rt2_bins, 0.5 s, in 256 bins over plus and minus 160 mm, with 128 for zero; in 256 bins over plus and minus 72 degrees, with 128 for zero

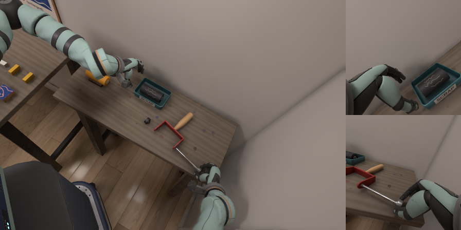R 617 -94 846, -16 47 -87, 94 33 1, 10, tips 13 23 104, 13 54 105, 6 38 53. L 541 300 911, 21 -12 -97, -82 -57 -11, 57, tips 13 -4 104, 18 -73 106, 4 -74 105. Base. Camera 348 -158 1616, 32 34 -89, 89 -44 15

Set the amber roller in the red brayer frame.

0 128 128 128 128 128 128 255 128 128 128 128 128 128 128 128 128 60 186 123 127 128 129 77 128 128 128 128 128 128 128 128 128 128 128 128
